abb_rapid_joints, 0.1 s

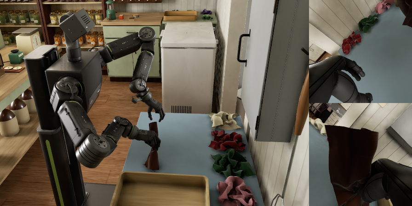R joints 65 53 -107 138 -11 -81 98, 431 -130 841, 41 4 -91, 91 9 41, 0, tips 14 36 102, 19 47 105, 5 45 103, -9 36 47, -18 35 43. L joints 112 30 -139 137 33 -62 119, 406 96 852, 0 -1 -100, -99 15 0, 35, tips 13 -15 104, 20 -63 105, 6 -63 106, -8 -34 55, -18 -33 50. Torso joints 675. Base. Camera 596 -1253 1675, -13 87 -47, 99 13 -3
T_ROB_R: MoveAbsJ [64.6,53.1,-106.6,137.9,-11.0,-80.8,98.4], vmax, fine, tool0;
T_ROB_R: g_MoveTo 0.0;
T_ROB_R: Set_thumb [13.9,36.2,102.1];
T_ROB_R: Set_index [19.0,46.8,104.6];
T_ROB_R: Set_middle [4.7,45.4,103.4];
T_ROB_R: Set_ring [-8.6,36.0,47.0];
T_ROB_R: Set_little [-18.4,35.1,42.7];
T_ROB_L: MoveAbsJ [112.1,30.0,-138.5,136.6,33.1,-62.1,119.1], vmax, fine, tool0;
T_ROB_L: g_MoveTo 34.6;
T_ROB_L: Set_thumb [12.9,-15.4,104.3];
T_ROB_L: Set_index [20.2,-62.7,105.1];
T_ROB_L: Set_middle [5.6,-62.7,105.6];
T_ROB_L: Set_ring [-8.2,-33.9,55.2];
T_ROB_L: Set_little [-17.6,-33.2,49.9];
Set_torso [674.9];
Set_base [0.0,0.0,0.0];

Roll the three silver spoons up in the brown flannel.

T_ROB_R: MoveAbsJ [63.9,52.8,-105.9,137.8,-11.0,-81.0,98.0], vmax, fine, tool0;
T_ROB_R: Set_thumb [14.6,46.2,97.8];
T_ROB_R: Set_index [17.9,39.3,101.6];
T_ROB_R: Set_middle [5.1,41.5,101.2];
T_ROB_R: Set_ring [-8.7,36.2,46.8];
T_ROB_R: Set_little [-18.1,35.1,42.6];
T_ROB_L: g_MoveTo 34.7;
T_ROB_L: Set_thumb [13.1,-15.2,104.4];
T_ROB_L: Set_index [20.2,-62.3,105.1];
T_ROB_L: Set_middle [5.5,-62.4,105.6];
T_ROB_L: Set_ring [-8.3,-34.0,54.5];
T_ROB_L: Set_little [-17.4,-33.3,50.0];
Set_base [0.0,0.1,0.0];
